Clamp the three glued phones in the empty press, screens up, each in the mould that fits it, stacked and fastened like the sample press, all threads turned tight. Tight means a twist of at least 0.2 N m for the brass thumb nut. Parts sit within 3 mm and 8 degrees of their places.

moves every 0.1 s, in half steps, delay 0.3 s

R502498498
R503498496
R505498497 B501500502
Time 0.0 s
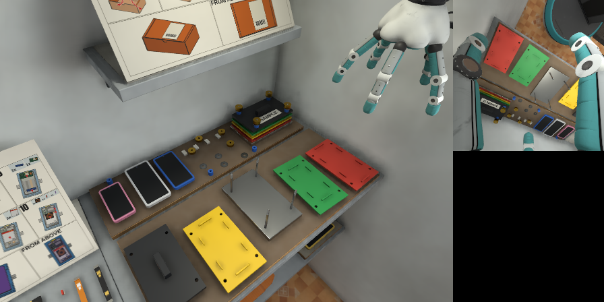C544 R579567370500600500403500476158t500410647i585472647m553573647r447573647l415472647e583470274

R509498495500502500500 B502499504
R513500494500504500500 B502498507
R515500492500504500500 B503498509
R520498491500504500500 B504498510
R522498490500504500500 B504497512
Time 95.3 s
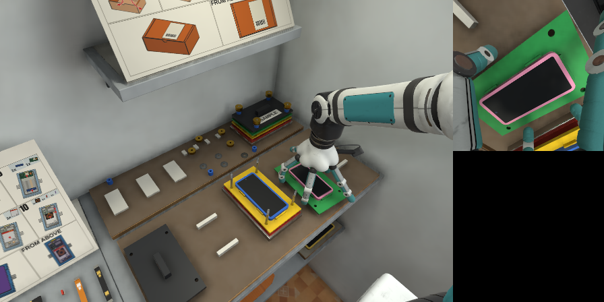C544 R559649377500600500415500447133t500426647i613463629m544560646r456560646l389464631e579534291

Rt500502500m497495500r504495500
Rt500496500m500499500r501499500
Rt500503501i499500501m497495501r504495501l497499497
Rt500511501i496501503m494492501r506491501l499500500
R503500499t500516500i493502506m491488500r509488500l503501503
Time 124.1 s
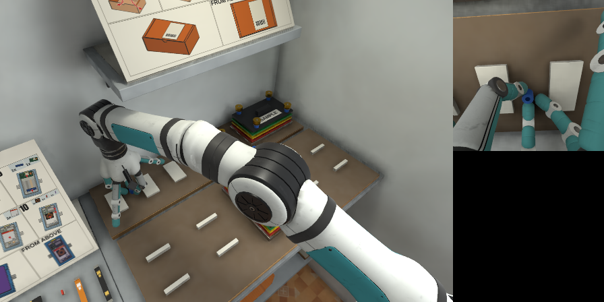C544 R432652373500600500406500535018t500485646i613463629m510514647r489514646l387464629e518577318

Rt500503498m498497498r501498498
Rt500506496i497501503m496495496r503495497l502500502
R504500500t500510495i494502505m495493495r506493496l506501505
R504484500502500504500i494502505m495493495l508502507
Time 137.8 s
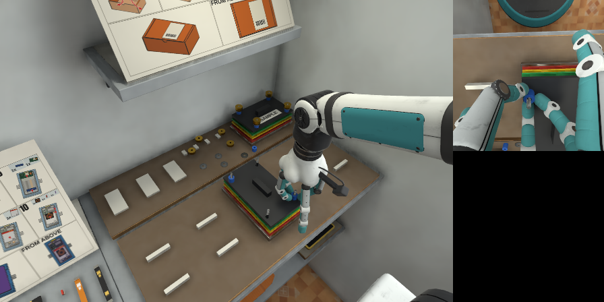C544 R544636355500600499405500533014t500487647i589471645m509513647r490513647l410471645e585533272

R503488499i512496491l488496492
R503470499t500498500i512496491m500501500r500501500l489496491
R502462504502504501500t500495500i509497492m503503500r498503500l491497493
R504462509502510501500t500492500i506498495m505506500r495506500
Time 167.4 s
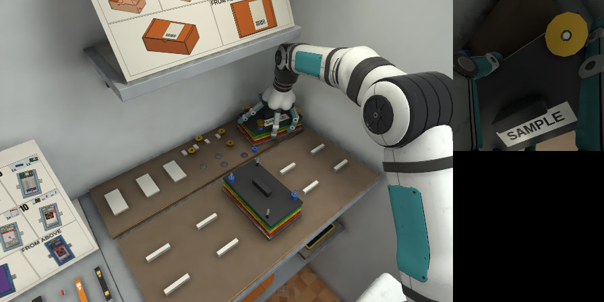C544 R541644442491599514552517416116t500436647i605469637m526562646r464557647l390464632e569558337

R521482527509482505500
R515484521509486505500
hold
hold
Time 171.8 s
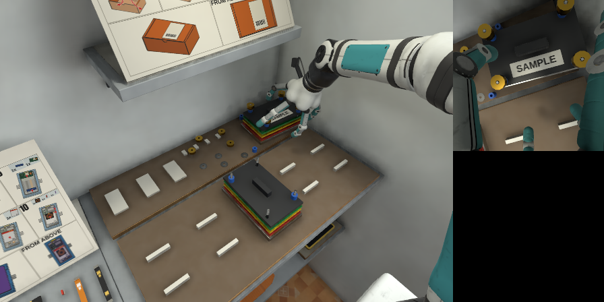C544 R549625426476590537576541450129t500427647i613463629m543559647r457559647l387463629e578539307

R496494479507454481500t500507500m494491500r507491500
R495494481507452481500t500508500m493491500r507491500
R493494481509452482500t500508500m493491500r507491500
R493496481509454482500t500508500m493490500r507490500
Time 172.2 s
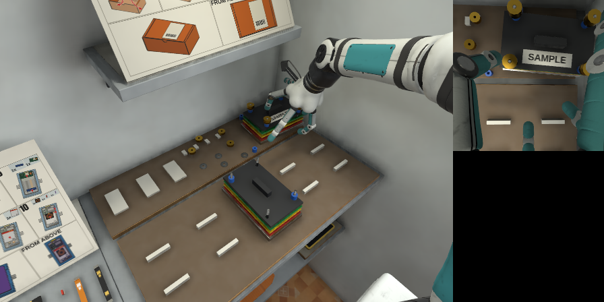C544 R548624420477591535594530482107t500434647i613463629m535548647r465548647l387463629e578537302

R492496483507454481500t500508500m493490500r507490500
R491496485507452481500t500509500m493490500r507490500
R490496486508452484500t500510500m493490500r507490500
R490498486508452484500t500511500m493490500r507490500
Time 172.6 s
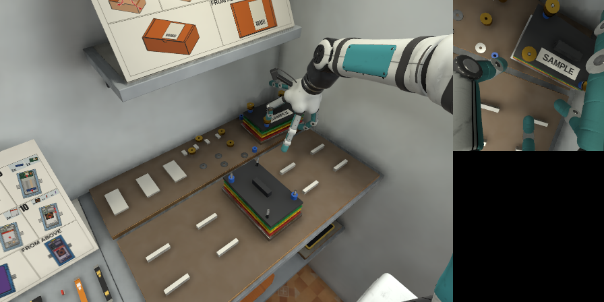C544 R546623416478592533597516518083t500444647i613463629m527538647r473537647l387463629e578536300

R488498488506452483500t500511500m493490500r507490500
R488500488506452483500t500511500m493490500r507490500
R487500490508452484500t500511499m496495499r504495499
R487498490507452485500t500511499m496495499r504495499
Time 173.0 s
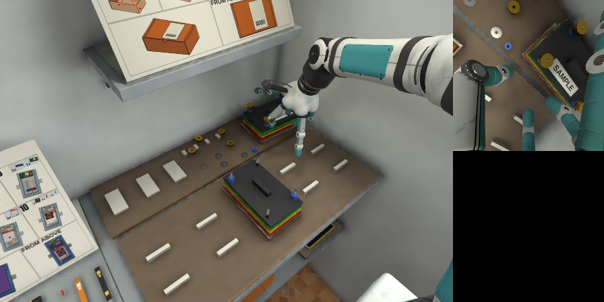C544 R543623413480593530582500557052t500458647i613463629m518525647r482524647l387463629e577536299

R486498489505452484500t500511500
R487500490505452484500t500511500
R486502492507452485500t500502499i499501501m498497499r502497499l501500501
R485502493507452485500t500501500i500501500m500499500r500499500l500500501
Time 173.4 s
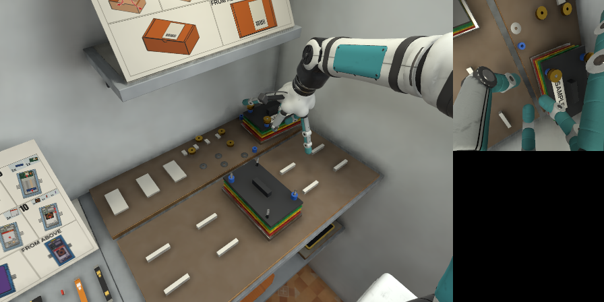C544 R541623411480594528560489580034t500470646i613463629m513518647r487518647l387463629e577536299

R484500492507452485500t500502500
R485500493507452485500t500502500i500500499m500499500r500499500
R486502492504452486500t500505498i497501503m497496498r503497498l503501502
R484502492504450486500t500502500i501499500m500501500r500501500l499500499
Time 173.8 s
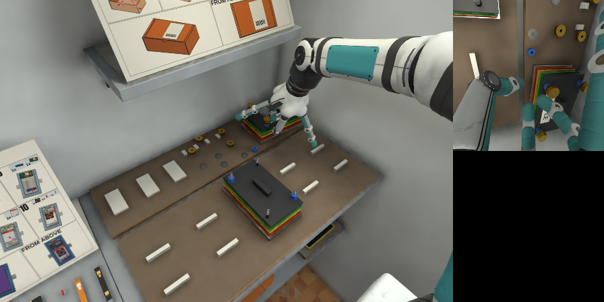C544 R537624410482595525520479596026t500476646i612464630m512516646r488516646l387463629e576536300

R484502492506450487500t500501500i500499500m499499500r501499500
R485502493506452487500t500503499i497501502m498498499r502498499l499499499
R485502493506452487500t500499501i500500499m501501501r499501501l497499497
R484500495505450489500t500499501i504499496l497499497
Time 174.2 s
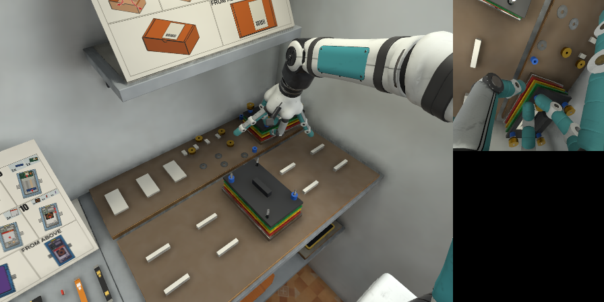C544 R534624408483596523486475596022t500480646i612464630m511515646r489515645l391465633e575537301

R485502493505450489500i504499497m502503501
R487504494505454489500i504499496l496499497
R488510500501466494500i504499496
R489518507498482499500i502499498l498499498
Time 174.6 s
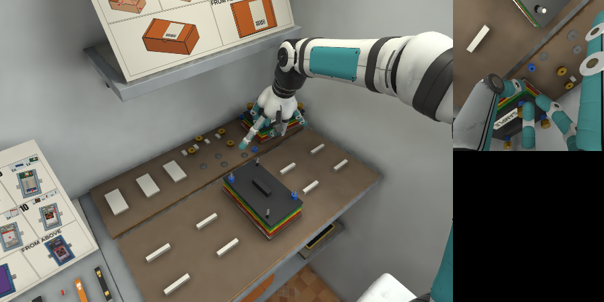C544 R530625407484597520450474583023t500480646i609465633m511515646r489515646l390464632e573537302

R491526511495492504500
R492532514494498506500
R493532515494500506500
R492532516492500505500
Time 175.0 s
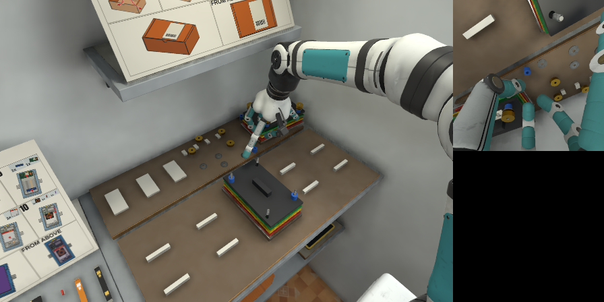C544 R527628408484597517432476570024t500479646i613463629m512517646r488516647l387463629e572538305

R492534516492498502500
R493534515492500498500
R495532511491500488500
R496530510489500479500
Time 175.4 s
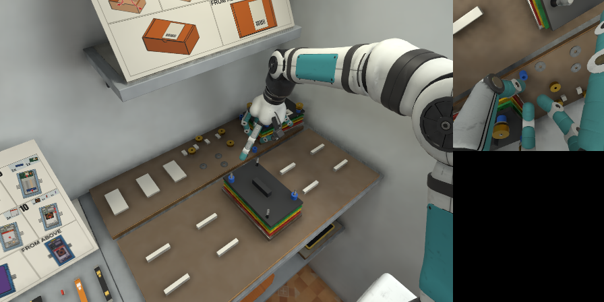C544 R525636411480597512433478571024t500479646i613463629m512517646r488516647l387463629e570542312

R500530504489500477500
R502526501489500477500
R503514499493500484500
hold
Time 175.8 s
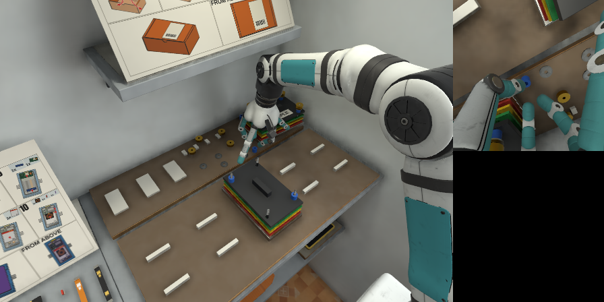C544 R524643414491600504431491572024t500479646i613463629m512517646r488516647l387463629e565547320

hold
R500488496511500505500
R499482497517500506500
R502492497504500500500
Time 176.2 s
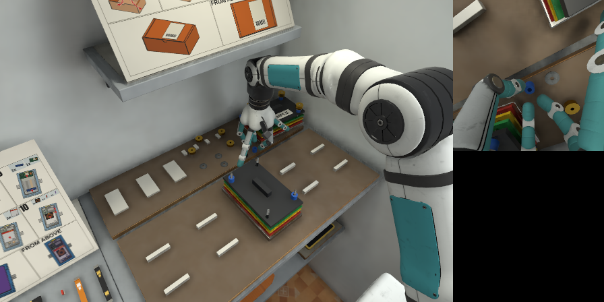C544 R524646414500600500430501572024t500479646i613463629m512517646r488516647l387463629e562551325

R503512499488500497500
R501514503488500497500
R502504501494500499500
hold
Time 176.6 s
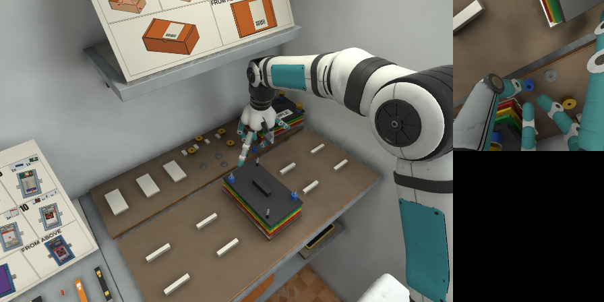C544 R524645413499600504430496572024t500479646i613463629m512517646r488516647l387463629e563548322

hold
R501510498
R500522500
R500526500
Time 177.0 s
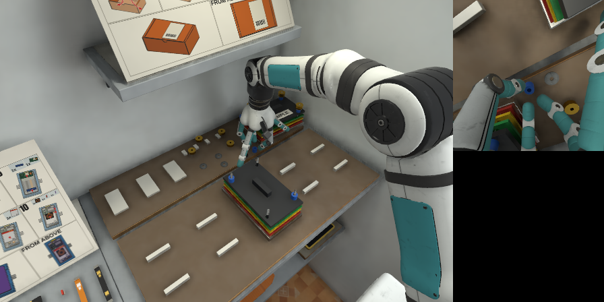C544 R524646413500600499430501572024t500479646i613463629m512517646r488516647l387463629e562551325

R501522498t500501500m499499500r501499500
R502512497t500505500m497496500r503496500
hold
Rt500505500m497496500r503496500
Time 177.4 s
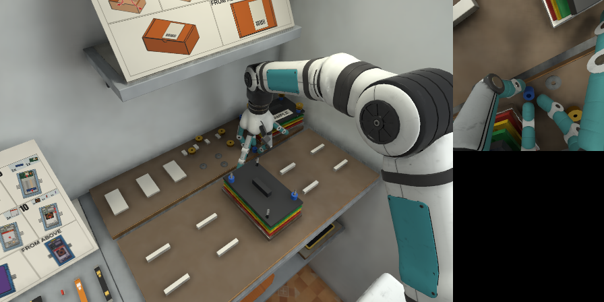C544 R524652413500600499430501572024t500480646i613463629m512517646r488516647l387463629e561552326

Rt500505500m497496500r503495500
Rt500505500m497496500r503495500
Rt500500499m500499500r504495500
Rt500503498m498497498r503497498
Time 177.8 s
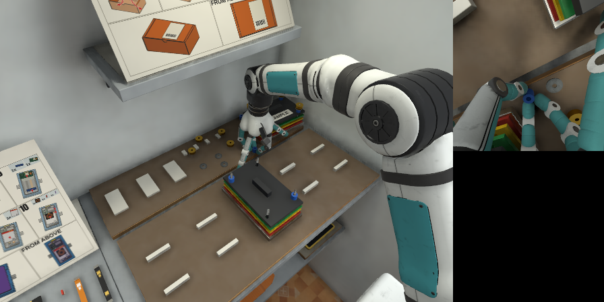C544 R524652413500600500430500572015t500485647i613463629m509513647r491513647l387463629e561552326

Rt500507496i498501502m496495496r504495495l503501503
Rt500510495i494502505m495493495r505493494l506502506
R501498498l507503506
R501484498i494502505l507502506
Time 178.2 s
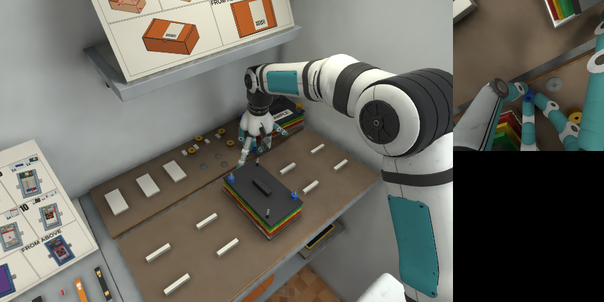C544 R524652413500600500430500572012t500485647i613463629m509512647r492511648l387463629e561552326

R501468498501500503500i494502505l506502505
R502454489501500514500i494502505l506502505
R505446477499502528500i494502504
R508436453496502537500i494502504
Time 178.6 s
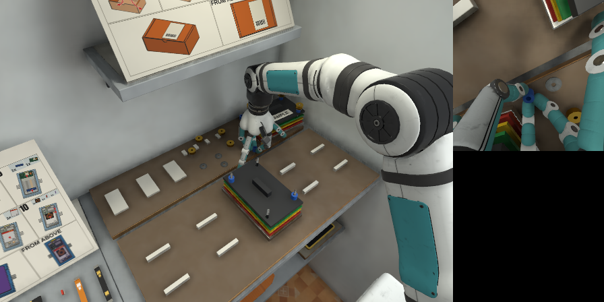C544 R524649413499600500430500572011t500486647i605466636m508511646r492510647l395466636e562551325

R511428432496502537500i495502503
R512428416498504522500i494502504
R511436406498504503500
R509450409496504491500
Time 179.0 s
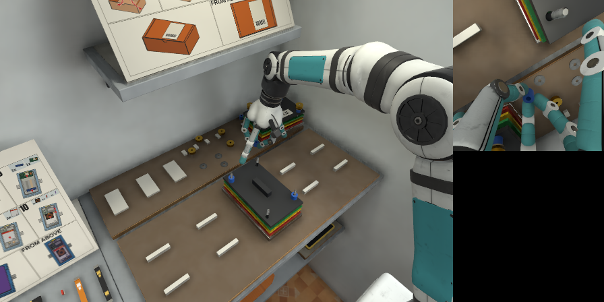C544 R524636404476597498433485573011t500486647i598468641m508511646r492510647l400467640e570542313

R507464420497502486500
R505480439498502487500
R502490454499502490500
R501496449499502490500t500508496m498494497r504496497
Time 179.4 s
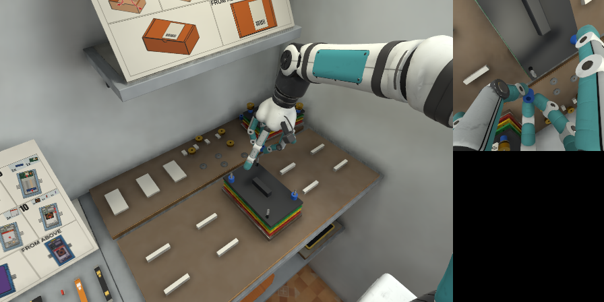C544 R526625387477597498435486575011t500486647i594469643m508511646r492510647l400468640e574536298

R500498432498502487500t500506497i501500499m499495498r503497498
R499500410499502486500
R500504397501502484500t500507496m497495497r503496497
R500506404501504487500i498500501r503495497
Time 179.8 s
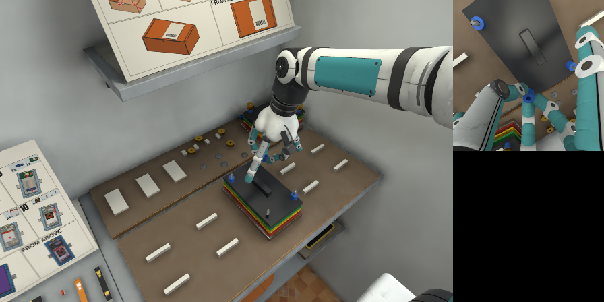C544 R526624375485599499436491576011t500486647i594470644m508511646r492511647l400468640e577534289

R501506423499504490500t500508495i497501501m496494496
R500504446500502493500t500509495m496493496r504494496
R501504461499500494500i498501501
R502504466498500496500i498501501
